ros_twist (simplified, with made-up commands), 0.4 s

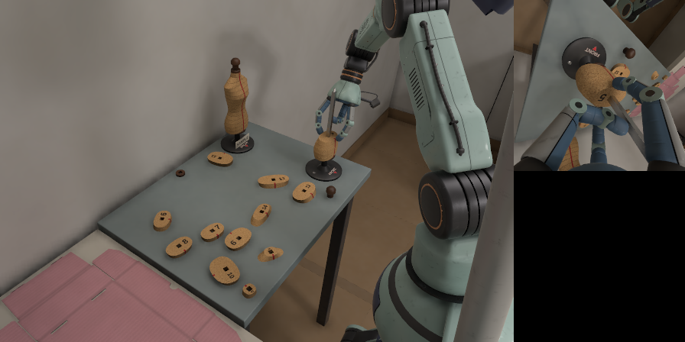R 319 -349 941, 5 49 -87, 9 86 50, 45, tips 0 28 102, 27 14 149, -29 14 149. Base. Camera 37 634 1576, 37 -70 -61, -88 -48 1

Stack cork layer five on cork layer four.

twist: {linear: {x: 0.000, y: 0.000, z: 0.000}, angular: {x: 0.00, y: 0.00, z: 0.00}}
gripper: {position: 0.057}
thumb: {thumb_x: 0.000, thumb_y: 0.000, thumb_z: 0.000}
index: {index_x: 0.035, index_y: 0.018, index_z: 0.002}
middle: {middle_x: -0.039, middle_y: 0.018, middle_z: 0.001}
cmd_vel: {linear: {x: 0.000, y: 0.000}, angular: {z: 0.000}}
